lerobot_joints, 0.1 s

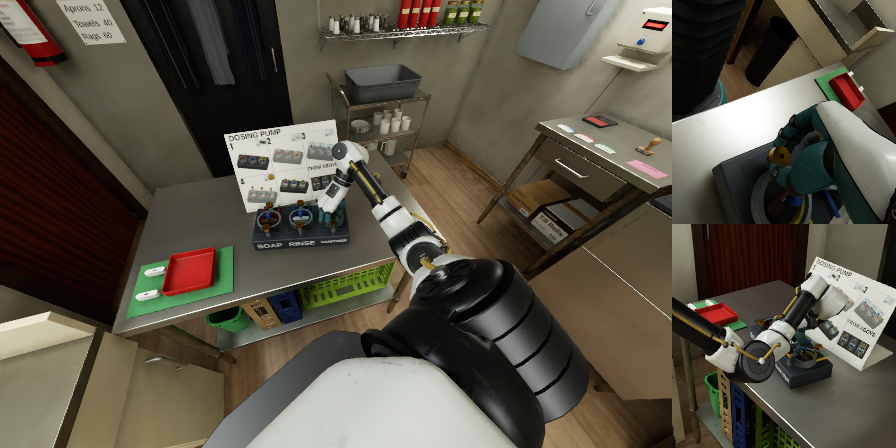R joints 26 37 85 75 -112 -82, 434 -361 108, -1 1 -100, -8 100 1, 18, tips 15 30 124, 23 62 125, 7 64 124, -10 43 56, -22 42 51. Torso joints 444. Base. Head -40 50. Camera 53 -55 682, 49 -41 -77, -64 -77 0
{"j1.pos": 26.4, "j2.pos": 36.6, "j3.pos": 84.7, "j4.pos": 75.4, "j5.pos": -112.3, "j6.pos": -82.1, "grip.pos": 19, "thumb_x.pos": 15.2, "thumb_y.pos": 30.2, "thumb_z.pos": 123.6, "index_x.pos": 23.3, "index_y.pos": 62.4, "index_z.pos": 124.9, "middle_x.pos": 6.7, "middle_y.pos": 63.6, "middle_z.pos": 124.2, "ring_x.pos": -10.3, "ring_y.pos": 42.8, "ring_z.pos": 55.8, "little_x.pos": -21.8, "little_y.pos": 42.0, "little_z.pos": 50.6, "t1.pos": 444.0, "forward.pos": 0.0, "left.pos": 0.0, "turn_left.pos": 0.0, "pan.pos": -40.0, "tilt.pos": 49.9}

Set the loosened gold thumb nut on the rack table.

{"j1.pos": 26.4, "j2.pos": 36.7, "j3.pos": 85.4, "j4.pos": 75.5, "j5.pos": -112.4, "j6.pos": -81.1, "grip.pos": 3, "thumb_x.pos": 16.7, "thumb_y.pos": 54.0, "thumb_z.pos": 114.7, "index_x.pos": 21.5, "index_y.pos": 50.9, "index_z.pos": 120.9, "middle_x.pos": 5.8, "middle_y.pos": 52.5, "middle_z.pos": 120.2, "ring_x.pos": -10.5, "ring_y.pos": 43.1, "ring_z.pos": 55.7, "little_x.pos": -21.4, "little_y.pos": 42.0, "little_z.pos": 50.4, "t1.pos": 444.1, "forward.pos": 0.0, "left.pos": 0.1, "turn_left.pos": 0.0, "pan.pos": -40.0, "tilt.pos": 49.9}
